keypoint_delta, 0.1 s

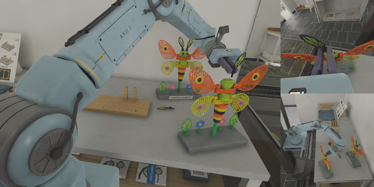R 292 180 551, 21 35 -91, -97 0 -22, 9. Base. Camera 464, 2 45 89, 100 -4 0

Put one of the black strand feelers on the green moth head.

R501501501496501499505501502 B500500500
